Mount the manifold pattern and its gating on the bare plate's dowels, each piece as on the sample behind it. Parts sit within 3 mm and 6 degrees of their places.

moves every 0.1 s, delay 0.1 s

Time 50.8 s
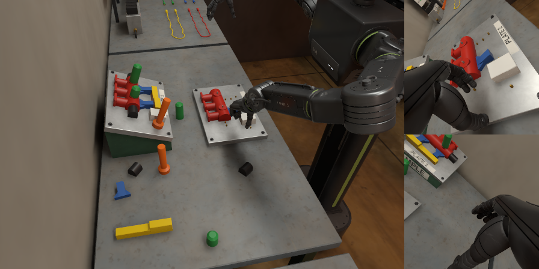C544 R521620546500600500401500484081t513490603i518589604m503590605r489590602l476588586e593601603 L535667435500600501547501412045t513489604i520432605m505432605r491466554l482467549e586593360

L503511427499481500500
L503514430499482499500
L503516441499485499500
L503517455499488500500
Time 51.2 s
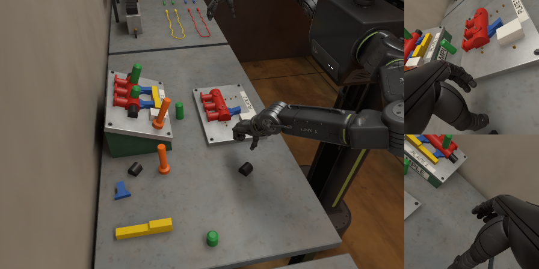C544 R521620546500600500401500484081t513490603i518589604m503590605r489590602l476588586e593600603 L536670411499600501565501424045t513489604i520432605m506432605r491466555l482467550e604599351

L502513472
L501507486499496500500
hold
hold
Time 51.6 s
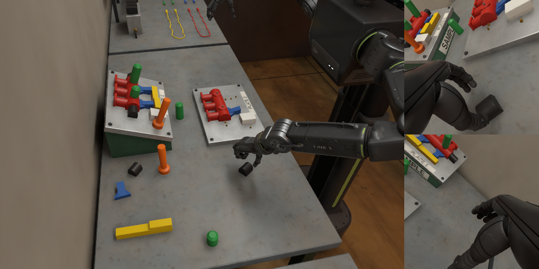C544 R521620546500600500401500484081t513490603i518589604m503590605r489590602l476588586e593600603 L536675400500600501572501431045t513489604i520432605m506432605r491466555l482467550e611601349

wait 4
L501499501
hold
hold
L501500501
hold
hold
L501505500
